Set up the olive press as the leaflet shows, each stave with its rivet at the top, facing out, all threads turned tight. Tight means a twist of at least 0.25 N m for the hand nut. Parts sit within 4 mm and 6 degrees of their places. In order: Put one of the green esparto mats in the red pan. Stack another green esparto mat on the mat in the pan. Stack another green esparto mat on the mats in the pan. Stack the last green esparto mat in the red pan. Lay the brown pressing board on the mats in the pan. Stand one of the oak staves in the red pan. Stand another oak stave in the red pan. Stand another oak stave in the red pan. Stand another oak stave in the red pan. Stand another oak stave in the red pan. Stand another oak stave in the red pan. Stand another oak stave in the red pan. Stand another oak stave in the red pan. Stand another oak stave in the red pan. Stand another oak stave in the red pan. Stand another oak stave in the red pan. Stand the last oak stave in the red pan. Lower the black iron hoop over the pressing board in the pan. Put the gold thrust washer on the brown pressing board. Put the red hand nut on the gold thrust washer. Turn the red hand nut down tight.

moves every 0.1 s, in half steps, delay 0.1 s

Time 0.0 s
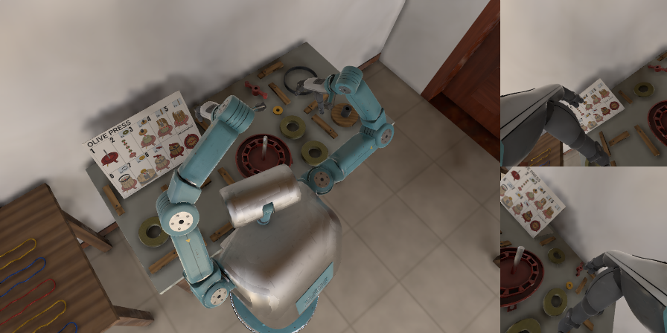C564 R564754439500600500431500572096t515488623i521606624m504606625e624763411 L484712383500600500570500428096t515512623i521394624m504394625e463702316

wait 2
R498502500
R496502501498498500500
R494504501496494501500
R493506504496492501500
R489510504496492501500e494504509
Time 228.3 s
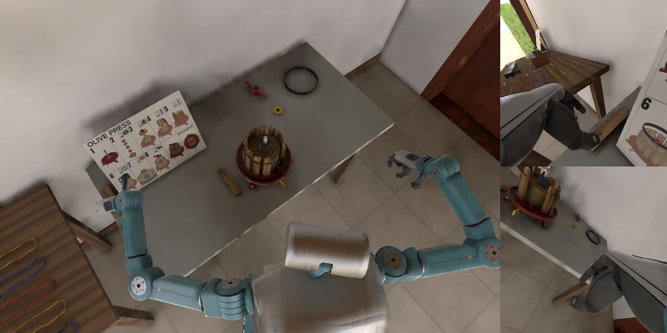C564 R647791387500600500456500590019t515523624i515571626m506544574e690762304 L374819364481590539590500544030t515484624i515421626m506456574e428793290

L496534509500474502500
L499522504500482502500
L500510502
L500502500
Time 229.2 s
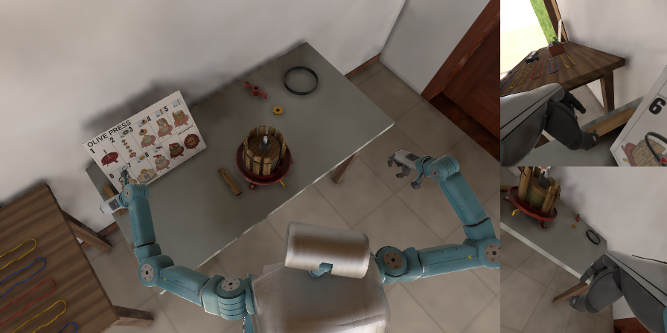C564 R647791387499600500456500590019t515523624i515571626m506544574e690762304 L373827366474590536581500559029t515484624i515422626m506456574e431795296

L500554500t500495499i500505499m500500499
L502544500t500501500i500499500m500500501
L502528498
L500512500i500499500
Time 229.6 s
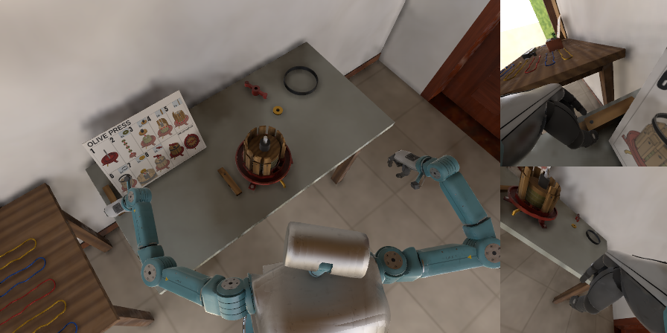C564 R647791387499600500456500590019t515523624i515571626m506544574e690762304 L373837366474590536581500559022t515479624i515426625m506457573e433799295

hold
hold
Lt500498500i500502500
Lt500496500i500504500
Lt500496500i500504500
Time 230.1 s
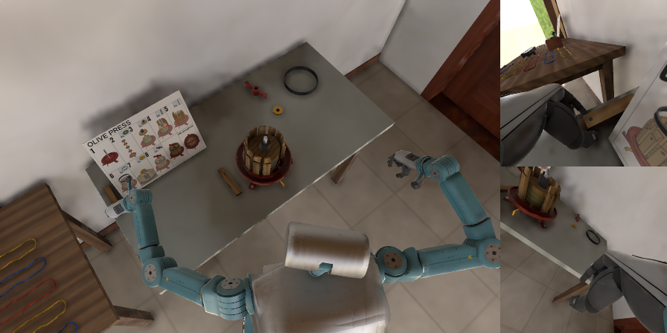C564 R647791387499600500456500590019t515523624i515571626m506544574e690762304 L373838366474590536581500559023t515480624i515427625m506457574e433800295

Lt500496500i500504500
Lt500497500i500504500
Lt500497500i500504500
Lt500497500i500504500
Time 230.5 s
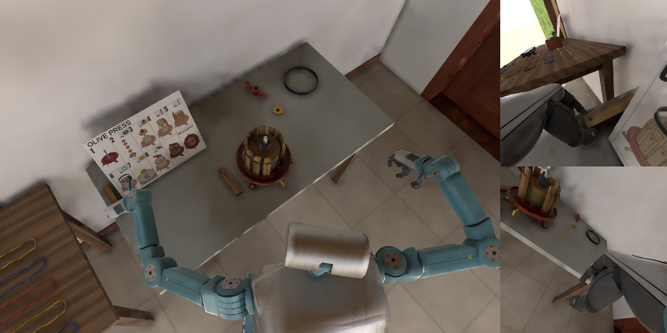C564 R647791387499600500456500590019t515523624i515571626m506544574e690762304 L373838366474590536581500559016t516475624i515432625m506457574e433800295

Lt500497500i500504500
Lt500501500i500501500
Lt500497499i500504499m500500499
Lt500496499m500500497
Lt500494499i500505499
L500498500m500500497
L498488502m500500497
L497474505i501505499m500500497
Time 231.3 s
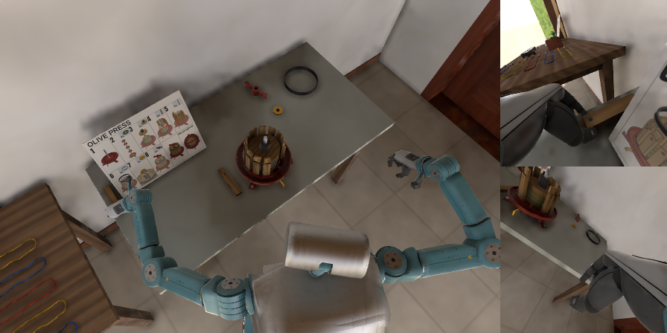C564 R647791387499600500456500590019t515523624i515571626m506544574e690762304 L373838366474590536581500559013t515473624i515434625m506456571e433799295

L494456509m500500497
L490446512
L490454512
L492468512
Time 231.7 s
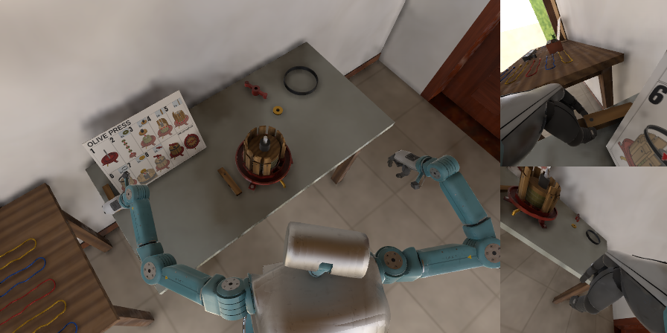C564 R647791387500600500456500590019t515523624i515571626m506544574e690762304 L371829368474590536581500559013t515473624i515434626m506456567e432795299

L495482507
L498494502
hold
hold
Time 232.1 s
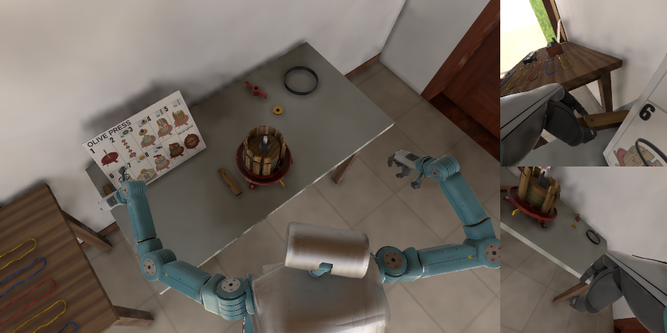C564 R647791387500600500456500590019t515523624i515571626m506544574e690762304 L370826369474590536581500559013t515473624i515434626m506456567e432794300

Lt501492499i501509498m500499499
L500498500t501488497i501513496m500499498
L500496500m500499498
L500490500t501486496i502513496m500500498e494490499
L492480500m500500498
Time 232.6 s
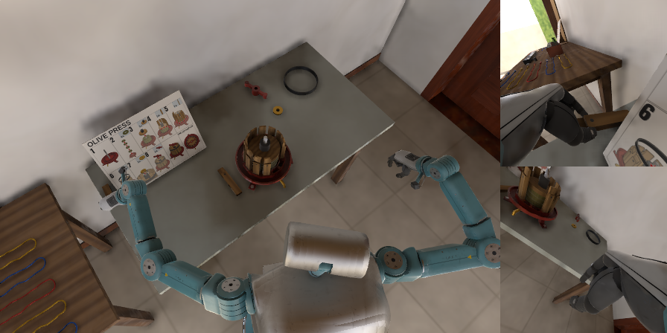C564 R647791387500600500456500590019t515523624i515571626m506544574e690762304 L370825369474590536581500559013t515473624i515435625m506455565e432794300

L479470496
L454472495
L432478489498502500500
L447470478496510499500
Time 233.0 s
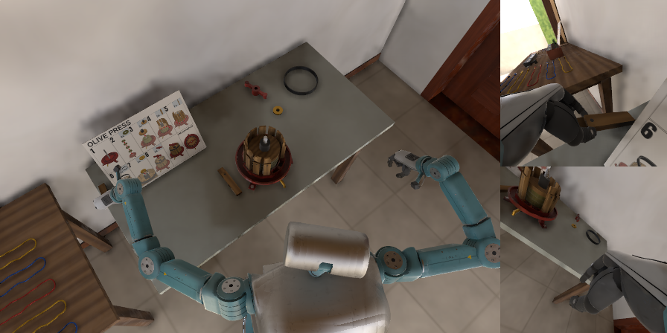C564 R647791387499600500456500590019t515523624i515571626m506544574e690763304 L363820368474590536581500559012t515473624i515435625m506455563e431788303

L476454464493520495500
L515440456491528494500
L548436455489532494500
L574440464487536495500
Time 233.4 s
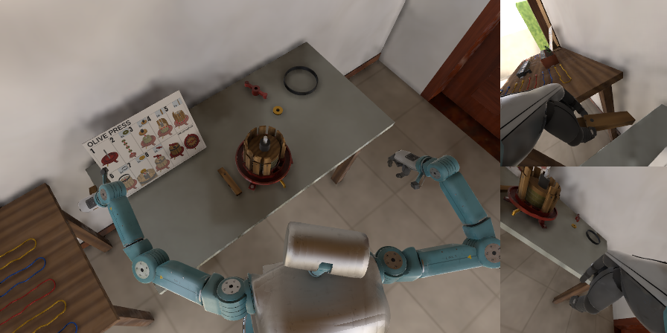C564 R647791387499600500456500590019t515523624i515571626m506544574e690763304 L360812362481592534588500548012t515472624i515435625m506455563e428786296

L586446472485536495500e478474433
L594454481485536495500
L597460486485536495500
L601464493485536495500
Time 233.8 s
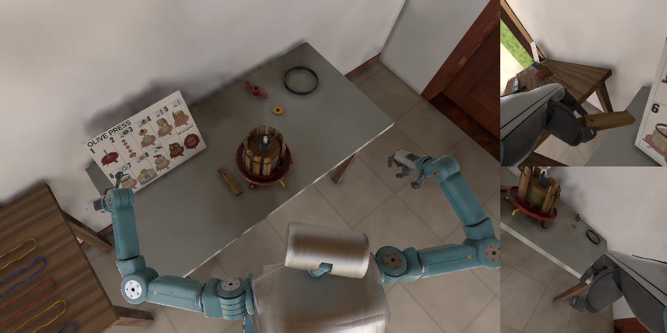C564 R647791387499600500456500590019t515523624i515571626m506544574e690763304 L377800355491596528597502525012t515472624i515435625m506455563e423781282

L604468497483536495500
L604472501483536497500
L605474505485536499500e498482511
L606478507484536499500e499478516
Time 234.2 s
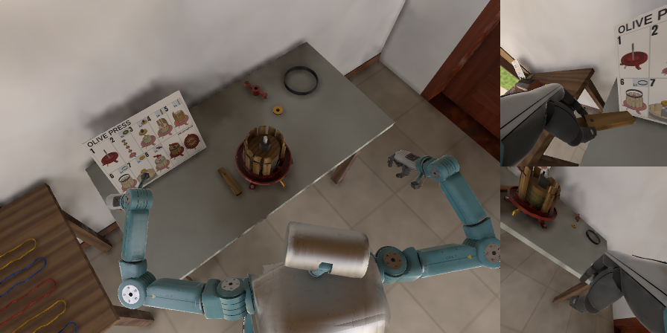C564 R647791387500600500456500590019t515523624i515571626m506544574e690763304 L399793354499598518600502498012t515472624i515435625m506455563e422779280

L608478508484536499500e501470524
L609480512486536501500e499456525
L609484514486536503500e499446527
L608486517484536503500e506440538
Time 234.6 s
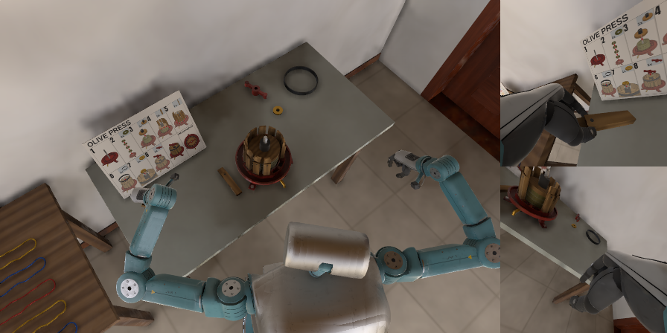C564 R647791387500600500456500590019t515523624i515571626m506544574e690762304 L422789355500600507596501472012t515472624i515435625m506455563e422773284

L608484517485536505500e512442547
L610486516487536507500e517446554
L610488518487536507500e522448559
L608488520487536507500e530452565
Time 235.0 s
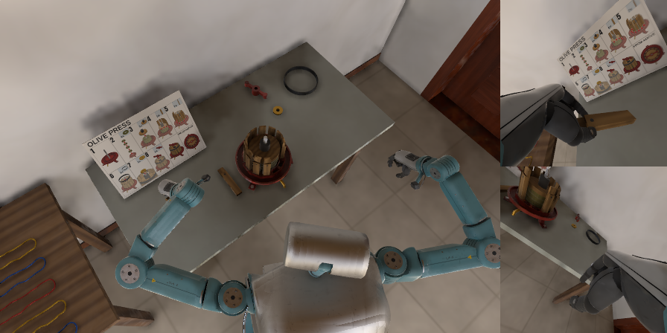C564 R647791387500600500456500590019t515523624i515571626m506544574e690763304 L444786358496600496586502448012t515472624i515435625m506455563e424761293

L609488522489536508500e537456570
L609492522489536508500e545448568
L607494525490536510500e552434563
L607492525490536510500e565424556
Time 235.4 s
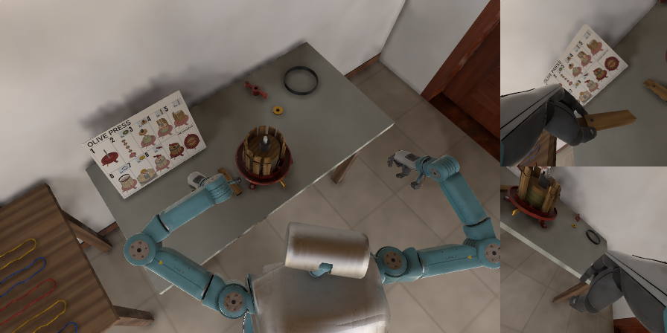C564 R647791387500600500456500590019t515523624i515571626m506544574e689763304 L467784363487599490569501427012t515472624i515435625m506455563e432751307

L609492524492536510500e574422552
L608496527492536512500e583422546
L606496527494536511500e590428541
L604498528495534513500e589452543
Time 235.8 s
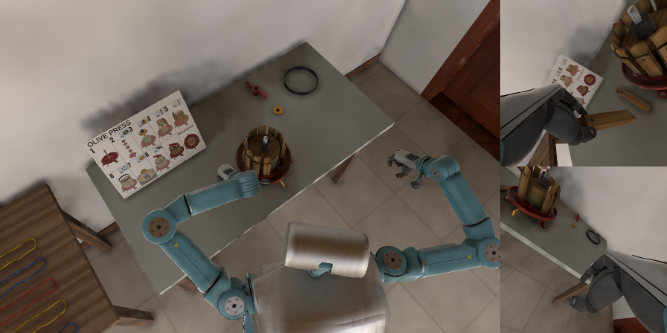C564 R647791387500600500456500590019t515523624i515571626m506544574e690763304 L489783368475596488548501412012t515472624i515435625m506455563e447734319

L605498531497536513500e585476546
L605500533497536513500e587486543
L605500533497536513500
L603502536499536515500
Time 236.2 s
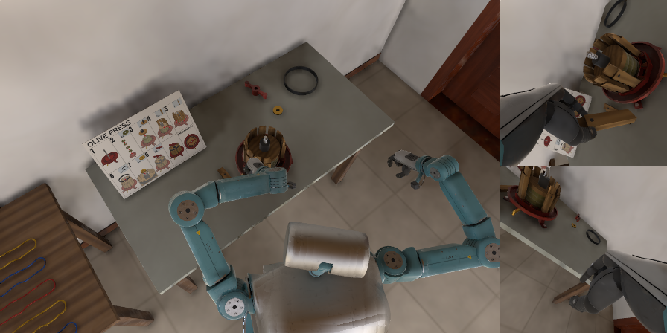C564 R647791387500600500456500590019t515523624i515571626m506544574e689763304 L510782375463593492523501403012t515472624i515435625m506455563e466727328

L602502540501536514500
L599504545501536514500
L596506548501536514500
L591508555503536514500e571536526
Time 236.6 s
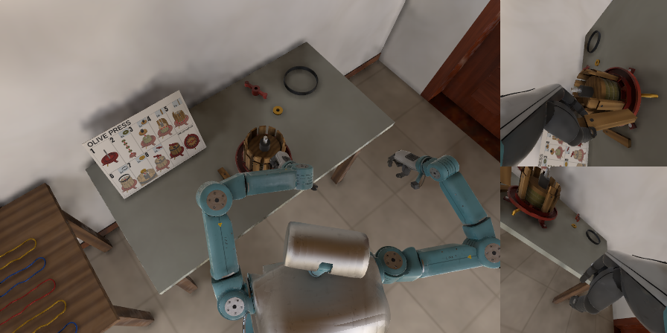C564 R647791387500600500456500590019t515523624i515571626m506544574e689763304 L532783384452588502498501400012t515472624i515435625m506455563e485728336

L584510562505536513500e559558531
Re500500500 L566514572507536513500e545572531
L543520577506534511500e528576529
L505524564504524507500e498564521
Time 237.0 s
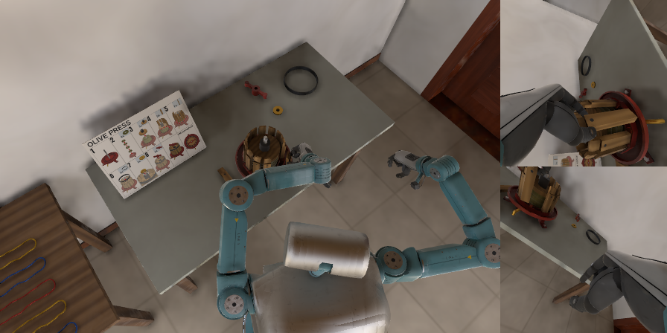C564 R647791387500600500456500590019t515523624i515571626m506544574e689763304 L549785397445582517472501404012t515472624i515435625m506455563e499739342

L475528546503512504500
L465526530
L471520518e473522506
L483512508e480520504
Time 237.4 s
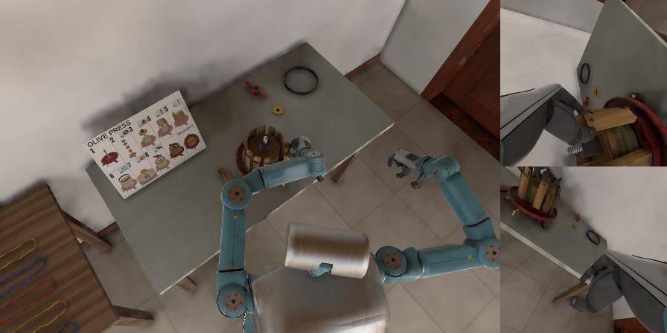C564 R647791387500600500456500590019t515523624i515571626m506544574e689763304 L546790408445580524461501408012t515472624i515435625m506455563e496750345

hold
hold
hold
hold
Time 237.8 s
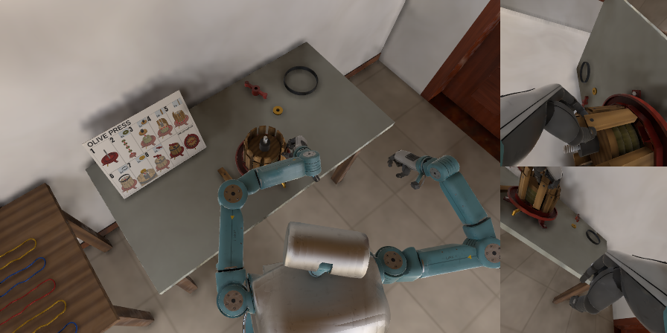C564 R647791387499600500456500590019t515523624i515571626m506544574e690762304 L545791409445580524461501408012t515472624i515435625m506455563e495751345

Lt502487497
L500498500500500502500
L500500500503502504500
L500502500503502505500
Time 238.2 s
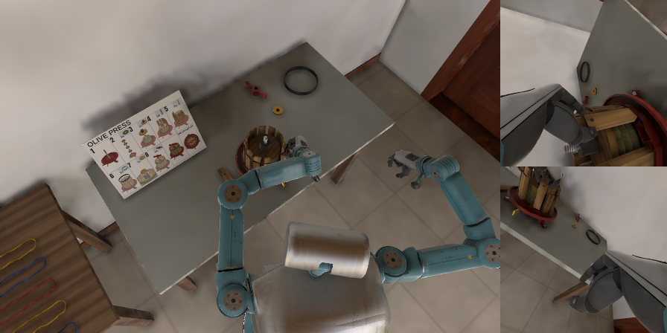C564 R647791387500600500456500590019t515523624i515571626m506544574e690762304 L545791409444579525461501408012t516473624i515435625m506455563e495751345

L498502502504502507500
L500502502502500508500e506508501
L500502500501500504500
hold
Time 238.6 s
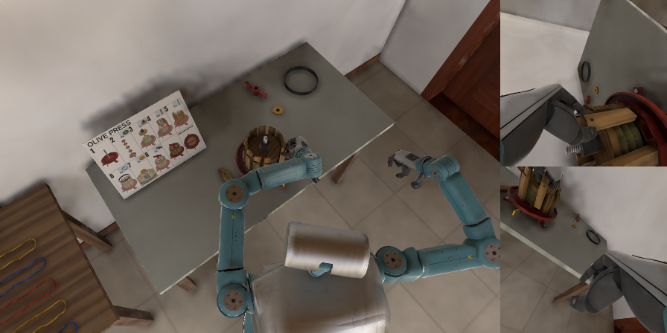C564 R647791387500600500456500590019t515523624i515571626m506544574e689763304 L545792409441576527460501408012t516473624i515435625m506455563e496752346

hold
hold
hold
L498502500500502502500
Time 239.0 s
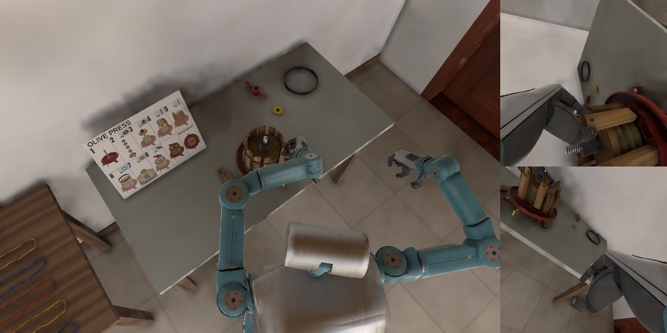C564 R647791387499600500456500590019t515523624i515571626m506544574e690763304 L545792409441576527460501408012t516473624i515435625m506455563e496752346

L498504500498502502500
L498506502
L498510502498502502500
L498512500
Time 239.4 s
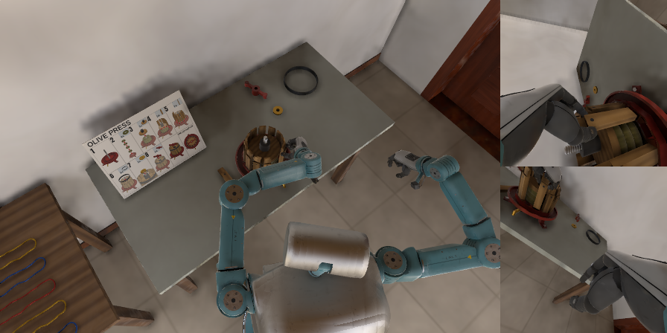C564 R647791387499600500456500590019t515523624i515571626m506544574e690763304 L544793409440575527459500409012t516473624i515435625m506455563e496752346

L500514500
L500512500
L500510500e498516502
hold
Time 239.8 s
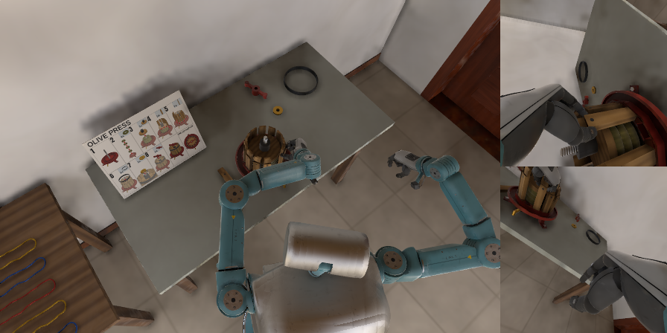C564 R647791387499600500456500590019t515523624i515571626m506544574e690763304 L544795409440575527458500409012t516473624i515435625m506455563e496754346

L500502500
hold
hold
L500504500
L500508500
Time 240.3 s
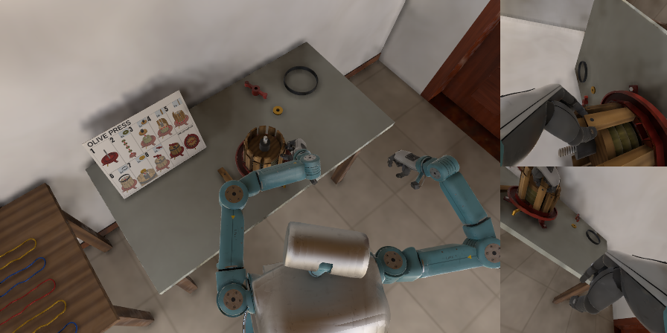C564 R647791387500600500456500590019t515523624i515571626m506544574e690762304 L544796409440575527458500409012t516473624i515435625m506455563e496755346

L500512500
L500514500
L500512500
L500510500t500490498i501510498
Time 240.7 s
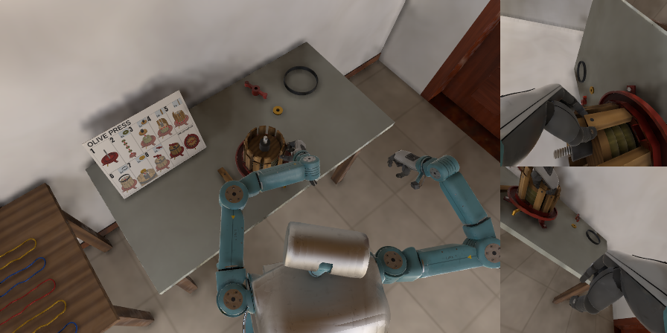C564 R647791387500600500456500590019t515523624i515571626m506544574e689762304 L544799409440575527459500409012t516473624i515435625m506455563e496757346

Lt500497499i500503499
Lt500501500i500499500
hold
Lt500502500i500499500
Lt500502500i500498500
Lt500503500i500497500
hold
